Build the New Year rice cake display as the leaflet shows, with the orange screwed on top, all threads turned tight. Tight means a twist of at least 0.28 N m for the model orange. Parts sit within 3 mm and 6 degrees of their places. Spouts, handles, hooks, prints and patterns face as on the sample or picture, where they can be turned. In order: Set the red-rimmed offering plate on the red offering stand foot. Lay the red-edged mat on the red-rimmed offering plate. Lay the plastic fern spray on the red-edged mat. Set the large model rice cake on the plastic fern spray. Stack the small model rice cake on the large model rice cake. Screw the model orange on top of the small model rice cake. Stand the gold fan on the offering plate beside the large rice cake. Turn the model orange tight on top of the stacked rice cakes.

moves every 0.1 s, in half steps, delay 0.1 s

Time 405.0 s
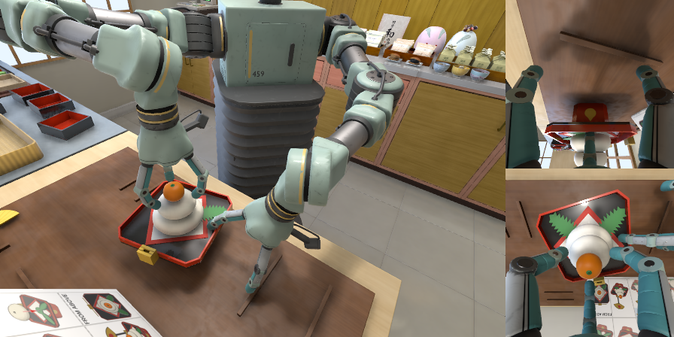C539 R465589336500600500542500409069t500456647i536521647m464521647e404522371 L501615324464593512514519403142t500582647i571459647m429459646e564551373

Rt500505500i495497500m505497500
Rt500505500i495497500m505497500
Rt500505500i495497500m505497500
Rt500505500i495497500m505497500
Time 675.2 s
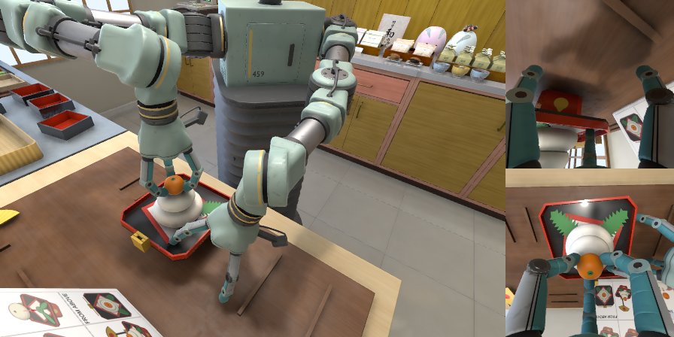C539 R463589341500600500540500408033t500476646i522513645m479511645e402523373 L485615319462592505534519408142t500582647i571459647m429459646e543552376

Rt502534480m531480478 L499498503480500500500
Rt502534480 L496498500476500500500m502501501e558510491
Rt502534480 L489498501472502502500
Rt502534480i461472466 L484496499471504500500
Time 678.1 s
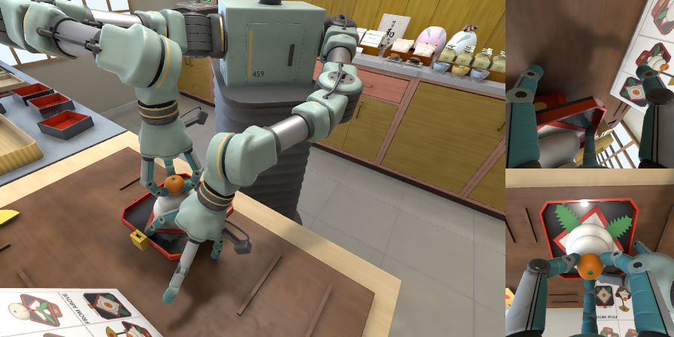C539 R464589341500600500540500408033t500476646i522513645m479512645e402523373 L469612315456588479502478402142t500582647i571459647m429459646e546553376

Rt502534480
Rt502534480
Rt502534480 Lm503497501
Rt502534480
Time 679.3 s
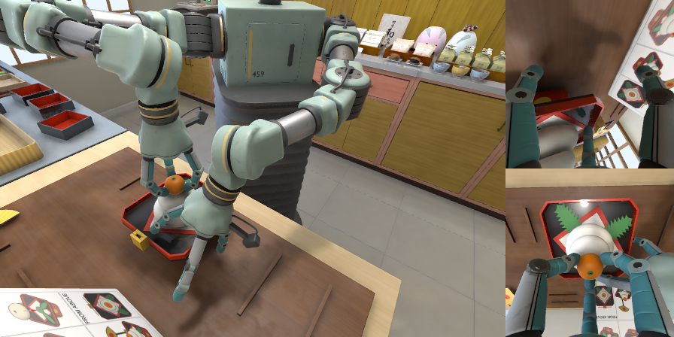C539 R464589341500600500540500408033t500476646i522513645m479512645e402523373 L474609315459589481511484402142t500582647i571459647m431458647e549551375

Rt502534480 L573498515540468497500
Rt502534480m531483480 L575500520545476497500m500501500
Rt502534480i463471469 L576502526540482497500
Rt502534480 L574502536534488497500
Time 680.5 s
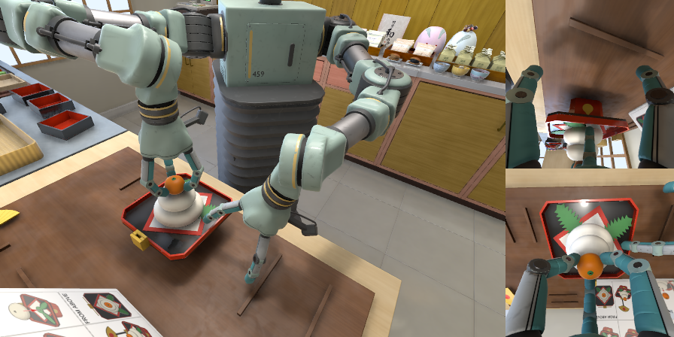C539 R464589341500600500540500408033t500476646i523512645m480512645e402523373 L499612327464593510519518404142t500582647i571459647m429459647e568549373

Rt502534480 L502516504
Rt502534480
Rt502534480
Rt502534480
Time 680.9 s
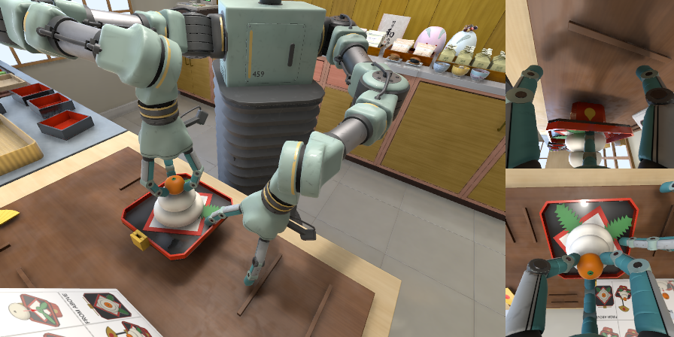C539 R464589341500600500540500408033t500476646i523512645m480512645e402523373 L500614327464593511518518403142t500582647i571459647m429459647e567551373

Rt502534480
Rt502534480 L502498504
Rt502534480
Rt502534480
Rt502534480 Lm500500499
Rt502534480 L503500505
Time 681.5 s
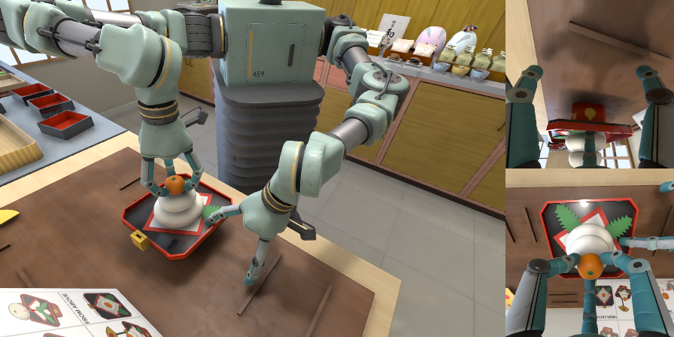C539 R464589341500600500540500408033t500476646i523512645m480512645e402523373 L500614327464593511518518403142t500582647i571459647m429459647e568551373

Rt502534480 L505500506
Rt502534480 L507500510
Rt502534480 L508500512m500500501
Rt502534480 L506498513
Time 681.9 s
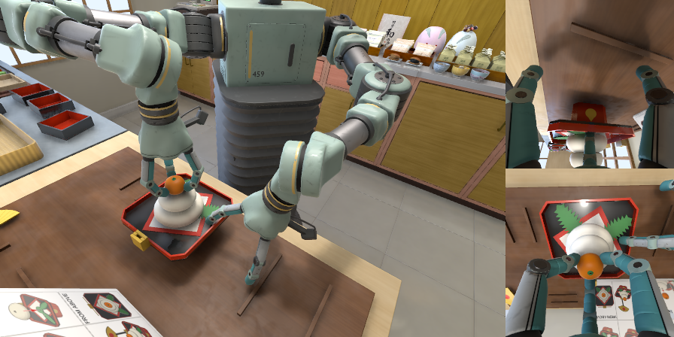C539 R464589341500600500540500408033t500476646i523512645m480512645e402523373 L500615328464593511518518403142t500582647i571459647m428459646e569551373

R499510503t502534480 L506498513
Rt502534480 L504498514m502500501
Rt502534480 L504498514
Rt502534480 L504498514500502500500
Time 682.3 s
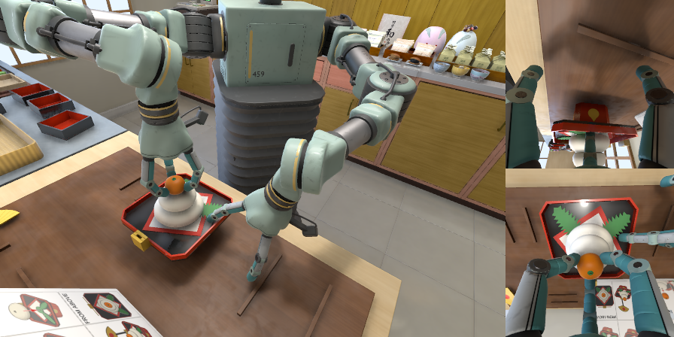C539 R464589341500600500540500408033t500476646i523512645m480512645e402523373 L501615330464593511518518403142t500582647i571459647m428459646e571551373

Rt502534480 L503500512m503499501
Rt502534480
Rt502534480
Rt502534480
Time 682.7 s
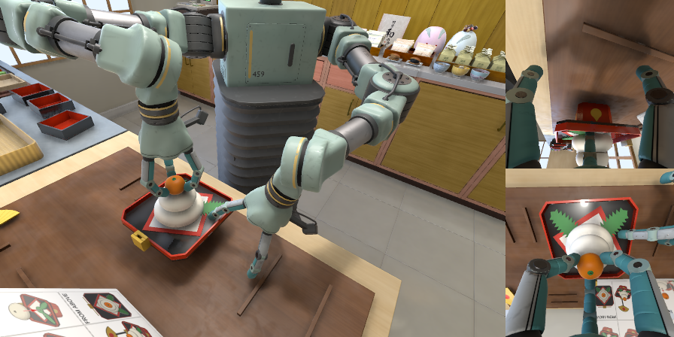C539 R464589341500600500540500409033t500476646i523512645m480512645e401523373 L501615331464593511517518403142t500582646i571459647m428459647e573552373

Rt502534480
Rt502534480 Lm503500500
Rt502534480
Rt502534480 L502496499499502498500
Rt502534480 L500494496499506498500m503500501
Rt502534480 L499488489m504500501
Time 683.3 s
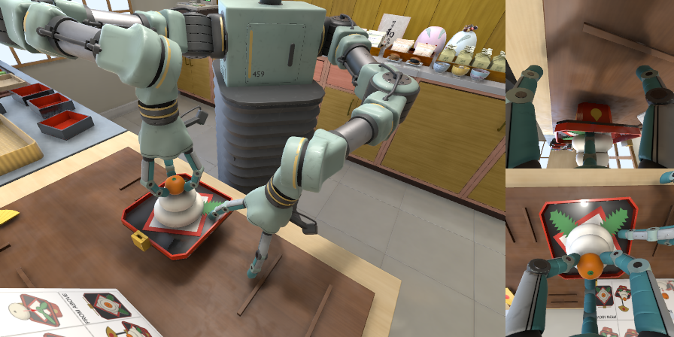C539 R464589341500600500540500409033t500476646i523512646m480512645e401523373 L501615331464593511517519403142t500582646i571459647m428459646e573552373

Rt502534480 L496482482500504500500
Rt502534480 L492478477500494500500m501501501
Rt502534480 L484480474500480500500m498500500
Rt502534480 L475486474500470500500
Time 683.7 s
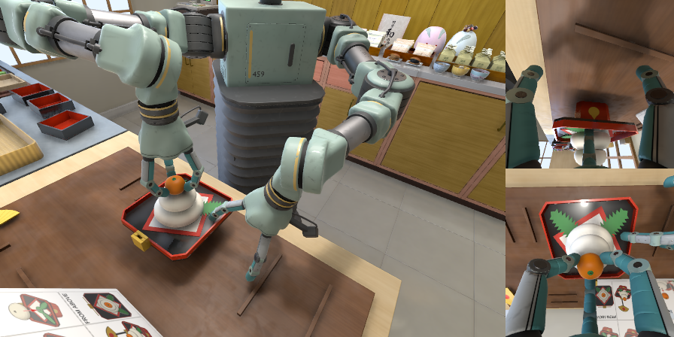C539 R464589341500600500540500409033t500476646i523512646m480512645e401523373 L501613328465593512515519403142t500582646i571459647m432459647e569550373

Rt502534480 L463494473500470500500
Rt502534480 L460500475500476500500
Rt502534480 L459506477
Rt502534480 L466512485498492501500
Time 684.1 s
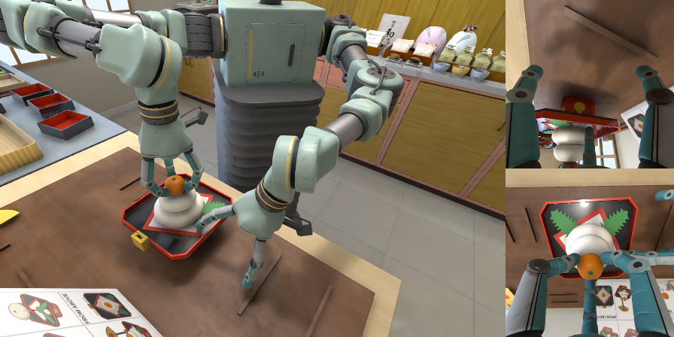C539 R464589341500600500540500409033t500476646i523512646m480512645e401523373 L495612323464593507530519406142t500582647i571459647m430459647e563550373

Rt502534480 L479516492
Rt502534480 L493516499
Rt502534480m529481479 L503512503
Rt502534480 L511506506
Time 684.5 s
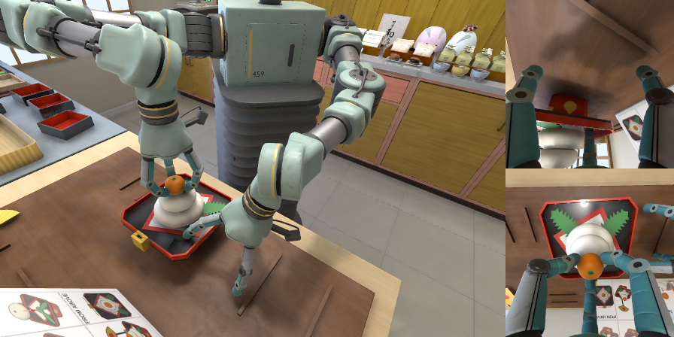C539 R464589341500600500540500408033t500476646i523512646m480512645e402523373 L491614321463593505533519408142t500582647i571459647m429459647e556551374

Rt502534480 L515502509m500501500
Rt502534480m529481480 L518500511500502500500
Rt502534480 L518500511
Rt502534480 L518498511m504501502
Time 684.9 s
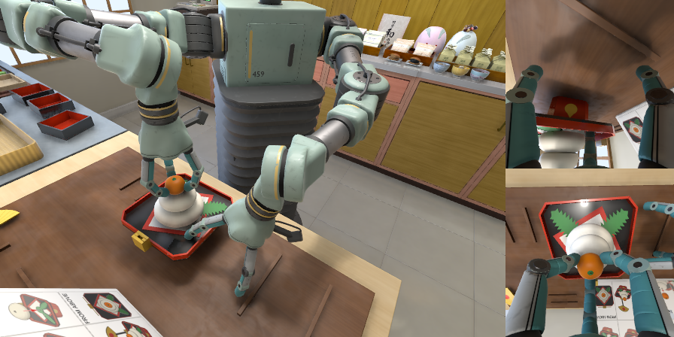C539 R464589341500600500540500409033t500476646i523512646m480512645e402523373 L492615322463593505533518407142t500582647i571459647m426459645e559552373

Rt502534480 L517498512
Rt502534480 L517498512m505501502
Rt502534480 L515498513500502500500m505501502
Rt502534480i462472468 Lm506501502
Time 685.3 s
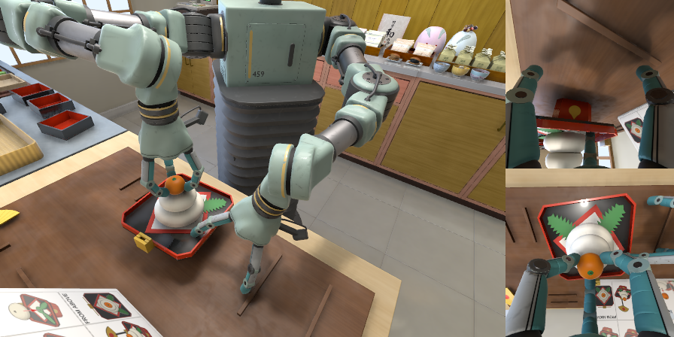C539 R464589341500600500540500409033t500476646i523512646m480512645e402523373 L495615323463593505533519407142t500582646i571459647m427459646e563552373

Rt502534480
Rt502534480
Rt502534480 L502500504m505501502
Rt502534480
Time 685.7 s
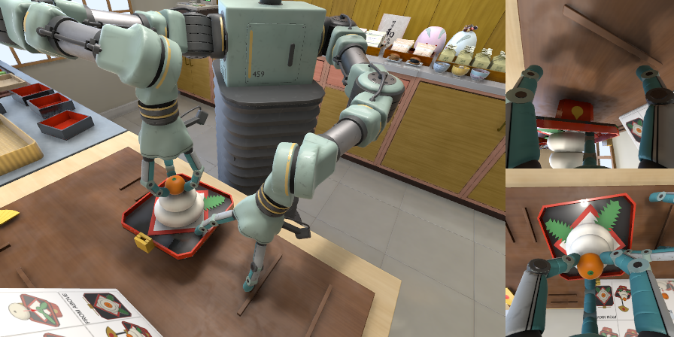C539 R464589341500600500540500409033t500476646i523512646m480512645e402523373 L496615324462592506532519407142t500582646i571459647m428459646e565552373

Rt502534480
Rt502534480m529480480
Rt502534480 L504498505499504498500m505502502
Rt502534480 L507498506499506498500
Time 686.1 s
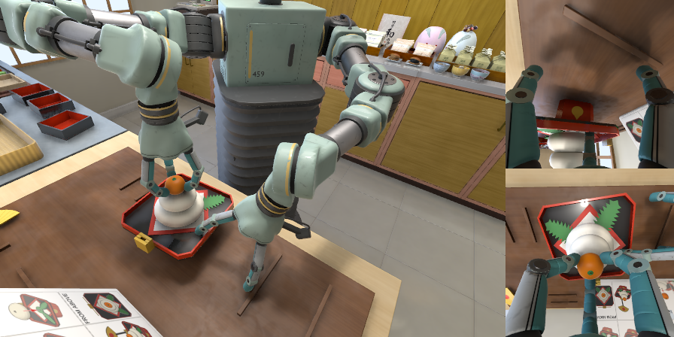C539 R464589341500600500540500409033t500476646i523512646m480512645e402523373 L496615324462592506532519407142t500582646i571459647m429458646e565552373

Rt502534480 L510498508
Rt502534480 L511500510499504498500
Rt502534480 L512500512
Rt502534480 L513500514
